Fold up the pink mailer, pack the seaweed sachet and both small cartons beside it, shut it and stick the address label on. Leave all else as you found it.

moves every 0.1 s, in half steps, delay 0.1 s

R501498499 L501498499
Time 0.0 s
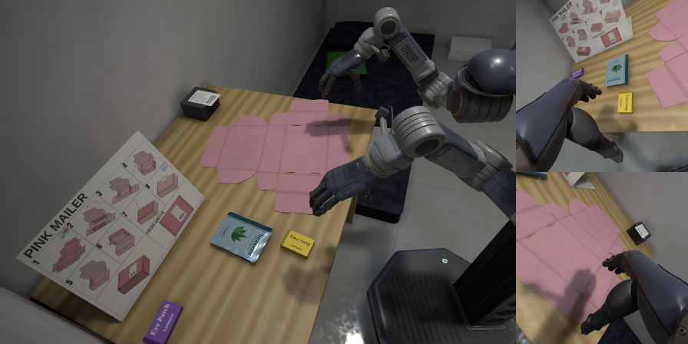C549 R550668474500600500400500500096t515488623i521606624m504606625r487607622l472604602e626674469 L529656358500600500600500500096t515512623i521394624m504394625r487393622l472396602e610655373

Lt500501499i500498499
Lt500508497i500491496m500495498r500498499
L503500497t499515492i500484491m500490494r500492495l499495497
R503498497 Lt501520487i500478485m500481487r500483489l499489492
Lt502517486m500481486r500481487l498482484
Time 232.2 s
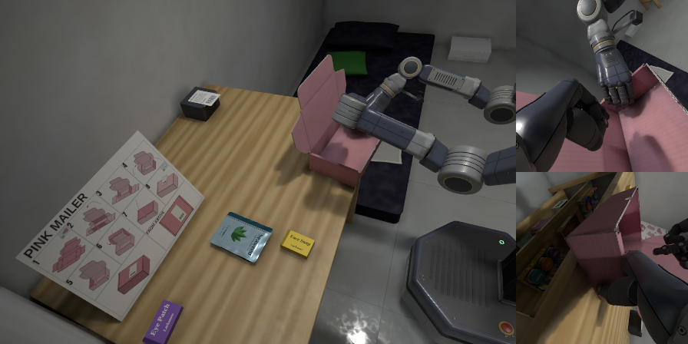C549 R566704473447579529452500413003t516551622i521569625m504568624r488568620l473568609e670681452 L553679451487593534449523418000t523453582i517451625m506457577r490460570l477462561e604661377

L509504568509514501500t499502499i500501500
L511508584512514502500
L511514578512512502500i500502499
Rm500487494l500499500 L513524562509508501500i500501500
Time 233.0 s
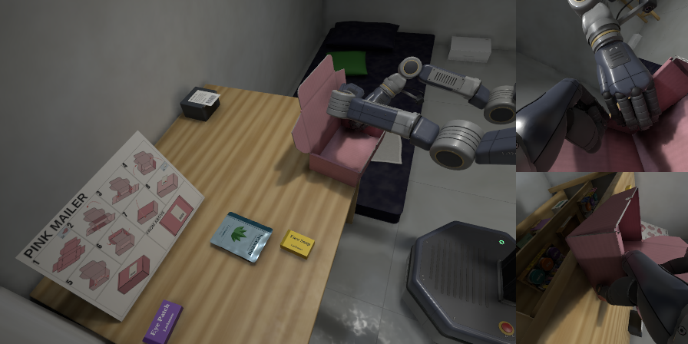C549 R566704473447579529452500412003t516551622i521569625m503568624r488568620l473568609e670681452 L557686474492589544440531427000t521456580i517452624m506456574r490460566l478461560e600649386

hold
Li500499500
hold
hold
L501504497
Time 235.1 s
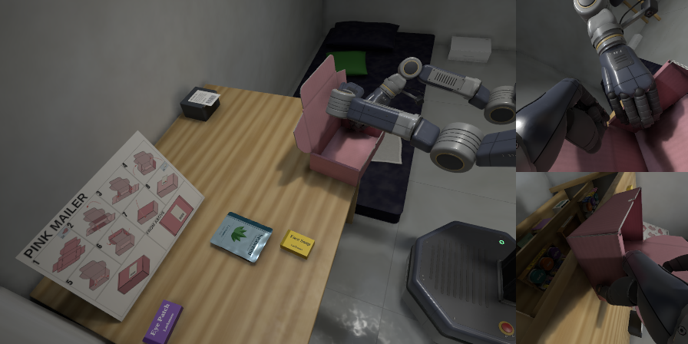C549 R566704473447579530452501412003t515550622i521569625m503568623r488567620l473568609e670682452 L556683472492589544440531427000t521456580i518454624m506456574r490460566l478461560e600650385

L499496492i500498501
R504514498 L487490458498500501500
L472486421496498502500
L465488404497498503500
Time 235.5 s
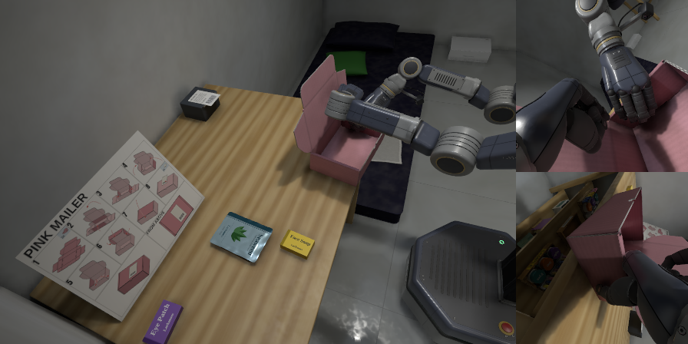C549 R566704473447579530452501412003t515550622i521569625m503568623r488567620l473568609e670682452 L553682466491590543440530426000t521456580i518452625m506456574r490460566l478461560e600652383

L463492405496500502500
L459498407
L457502407
L457506407
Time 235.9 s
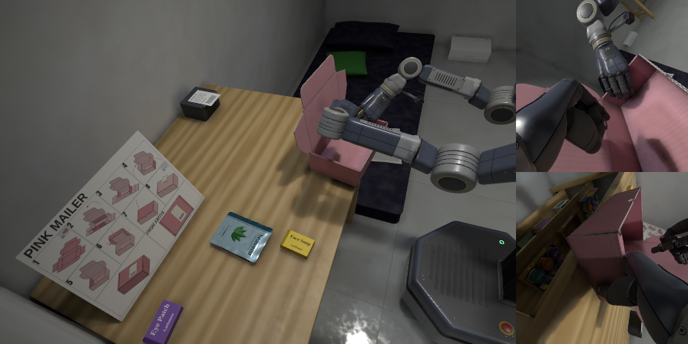C549 R566704473447579530452501412003t515550622i521569625m503568623r488567620l473568609e670682452 L545681445490590542440528425000t521456580i518452625m506456574r490460566l478461560e598657375

L457506407
L457504407
L460504415
L475502450
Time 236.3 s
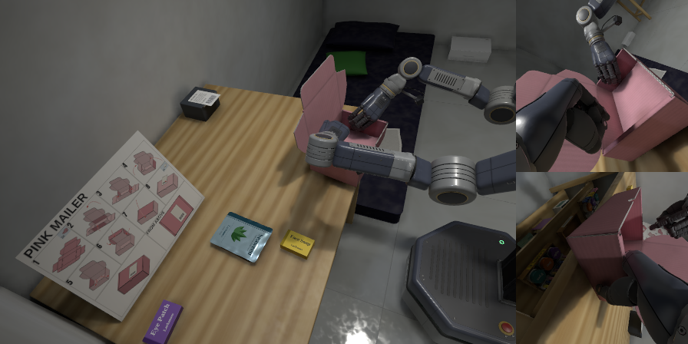C549 R566704473447579530452501412003t515550622i521569625m503568623r488567620l473568609e670682452 L535682424490590542440528425000t521456580i518452625m506456574r490460566l478461560e593657366

hold
hold
L503500501
Li499499500
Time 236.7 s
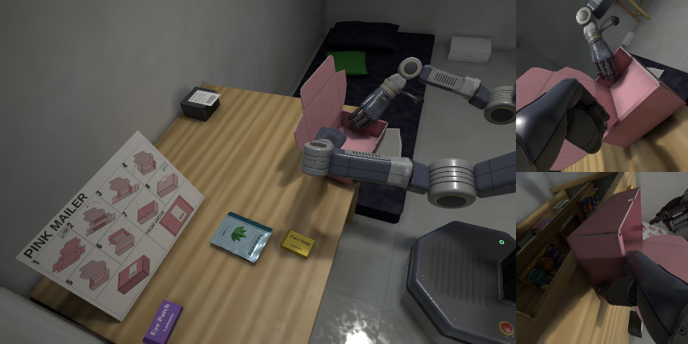C549 R566704473447579530452501412003t515550622i521569625m503568623r488567620l473568609e670682452 L533682420490590542440528425000t521456580i518452625m506456574r490460566l478461560e590655363

L502500499t498500510i498487503m500499505r500500501
Lt496513532i498459503m499488524r499498515l500501506
Lt497541541i500434493m498454540r497475542l499495528
Lt496570523i503434483m498423530r496438546l495461544
